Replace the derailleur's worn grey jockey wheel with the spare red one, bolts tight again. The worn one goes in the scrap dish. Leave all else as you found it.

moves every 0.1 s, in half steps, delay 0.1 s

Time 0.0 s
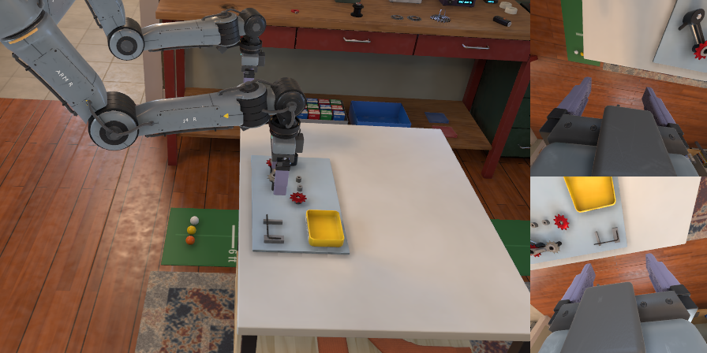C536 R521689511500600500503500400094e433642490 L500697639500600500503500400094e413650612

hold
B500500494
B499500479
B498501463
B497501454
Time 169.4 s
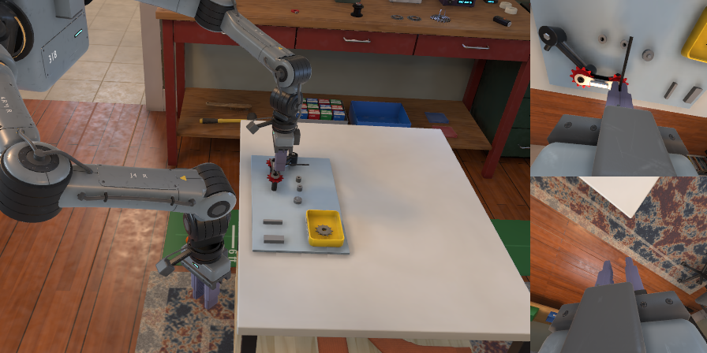C536 R484717441500600500573500431025e424622410 L525720567500600500484500401003e476623612

L496500491500614500500
L493500492500614500500
L492500494500614500500
L491500495500614500500e508470493
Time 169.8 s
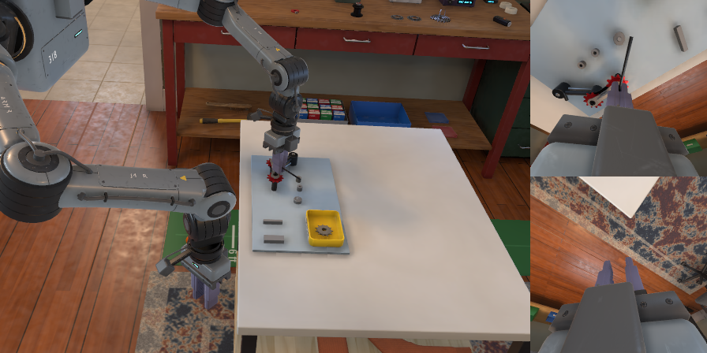C536 R484717441500600500573500431025e424622410 L524720565500600500415500448003e477618611

L490500497500614500500e508466493
L489500499500614500500
L491500500500614500500
L492500503500614500500
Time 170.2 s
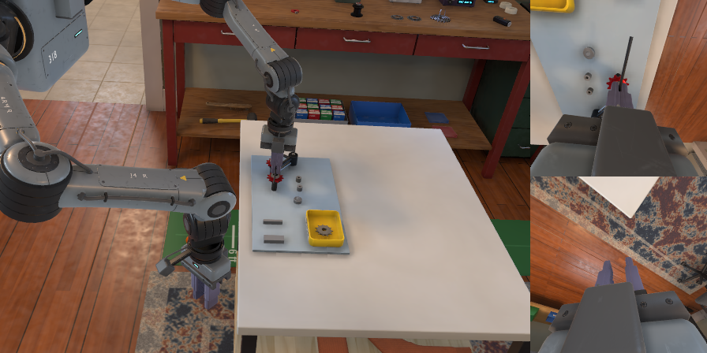C536 R484717441500600500573500431025e424622410 L522720565500600500402500520003e478613610

L493500505500614500500
L495500506500614500500
L495500506500614500500e502486501
L498500508500614500500e498496508
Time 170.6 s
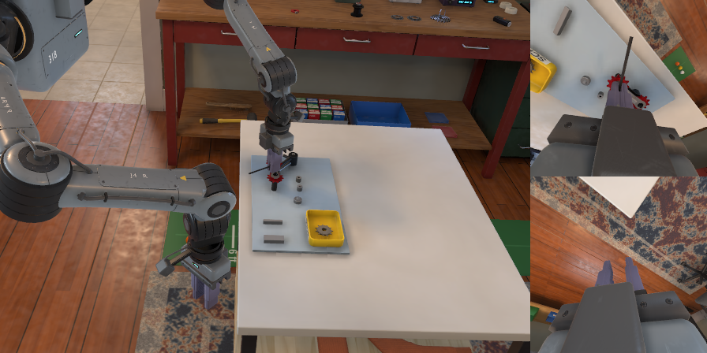C536 R484717441500600500573500431025e424622410 L521720566500600500452500588003e478607609

L498500508500614500500e502498505
L501500507500614500500e500498504
L504500506500614500500e500502504
L505500507500614500500e501500503
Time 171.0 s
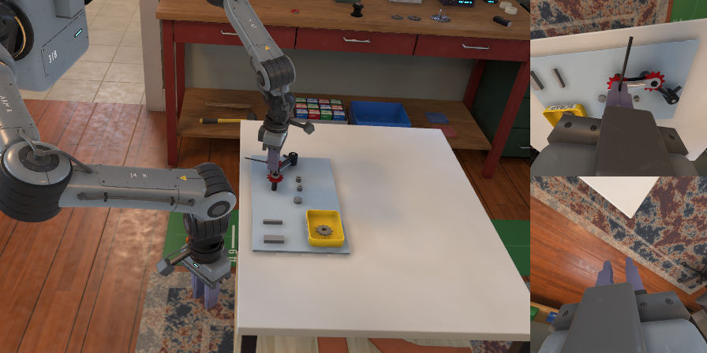C536 R484717441500600500573500431025e424622410 L521720568500600500545500589003e478606611

L506500505500614500500e500498500
L507500504500614500500e501500498
L508500502500614500500e498502499
L509500500500614500500e500504496
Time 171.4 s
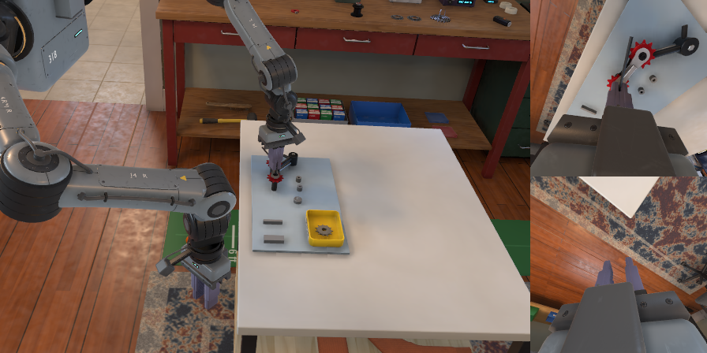C536 R484717441500600500573500431025e424622410 L522720569500600500594500534003e478606611

L508500497500604500500e500498491
L504494497e500500500
L498488499500496500500e497506514
L494490499500440500500e495520522
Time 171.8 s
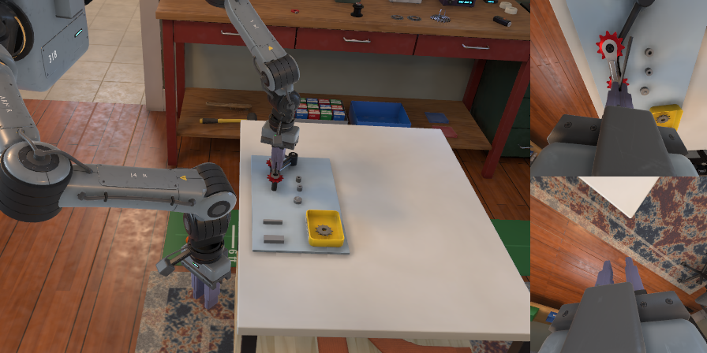C536 R484717441500600500573500431025e424622410 L524720569500600500595500468003e478607610

L492498503500400500500e495528522
L491500500500386500500
L492500498500384500500
L493500496500384500500e494518512
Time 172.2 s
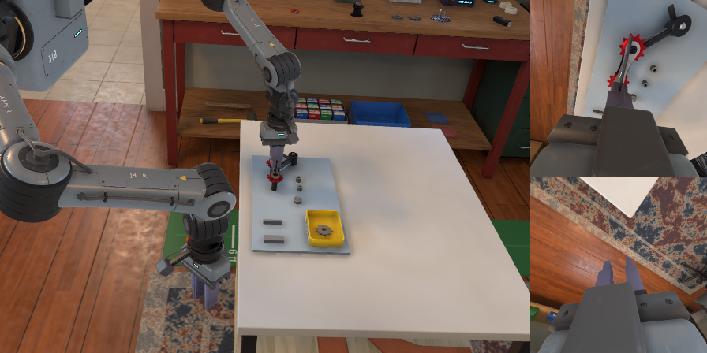C536 R484717441500600500573500431025e424622410 L522719569500600500595500530003e477612614

L492500494500386500500
L494500490500386500500
L496502491500384500500
L500500491500384500500
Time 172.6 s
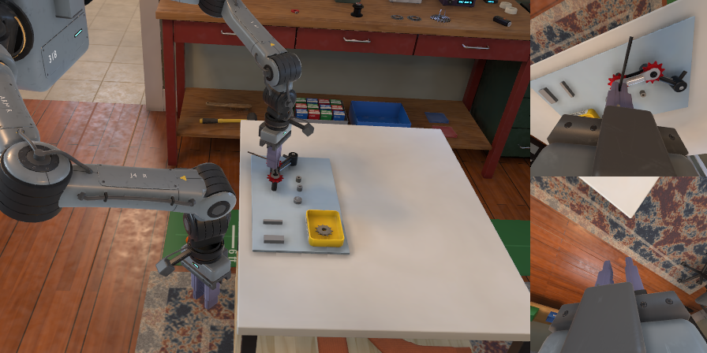C536 R484717441500600500573500431025e424622410 L520719567500600500528500596003e476618617

L503500490500382500500
L503500490500382500500
L505500491500384500500
L505500494500384500500
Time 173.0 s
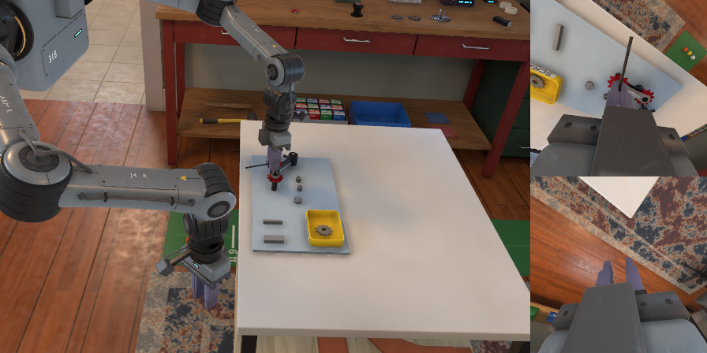C536 R484717441500600500573500431025e424622410 L521719566500600500443500582003e475624616

L509500496500382500500
L509500496500382500500e502504487
L510500498500382500500e505500487
L511498501500384500500e505494491
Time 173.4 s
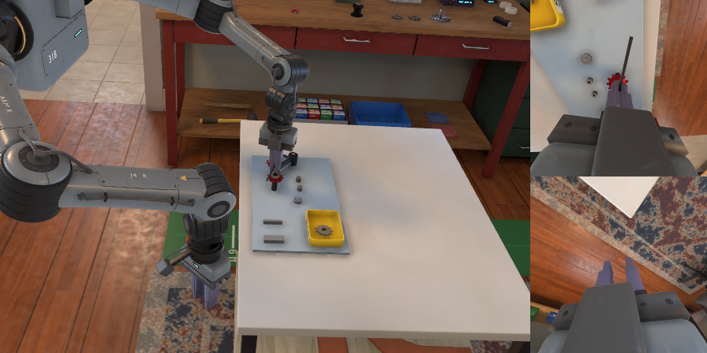C536 R484717441500600500573500431025e424622410 L522719564500600500400500508003e474627613

L507502504499384502500e501502494
L509500505500382500500e500502496
L508502506500382500500e498502499
L505498507500382500500e501498503
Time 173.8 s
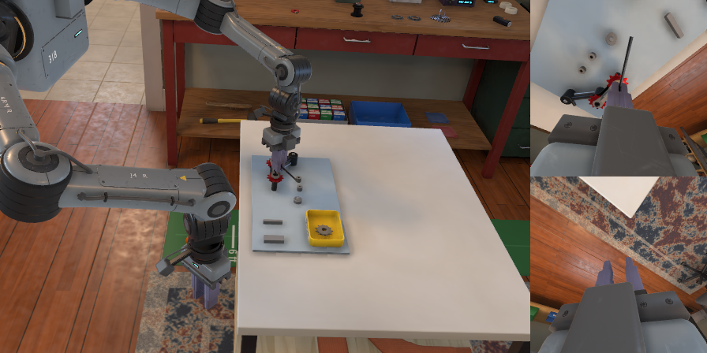C536 R484717441500600500573500431025e424622410 L525719565500600500431500427003e474627612

L503500511500382500500e499500506
L502500510500384500500e498502508
L500500509500388500500e495508509
L499500506500426500500
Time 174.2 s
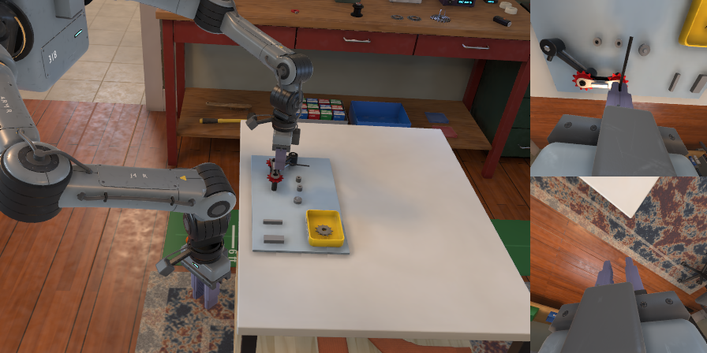C536 R484717441500600500573500431025e424622410 L525719567500600500512500401003e474627614

L498502504
L500504500
L501506498500504500500
L501508498500514500500
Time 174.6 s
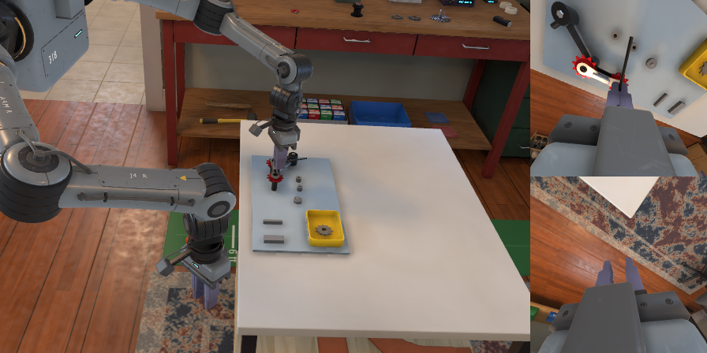C536 R484717441500600500573500431025e424622410 L525719568500600500533500406003e474628614

L501506498500524500500
L500506500500518500500
hold
L500500500500502500500
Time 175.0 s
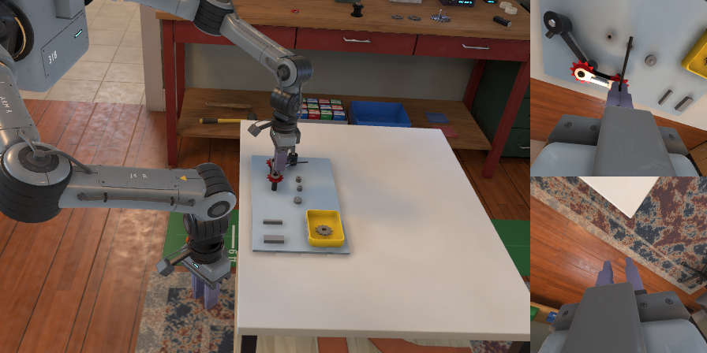C536 R484717441500600500573500431025e424622410 L525720568500600500522500402003e474628613

hold
L500500500500506500500
L500500496500544500500
L500500491500590500500
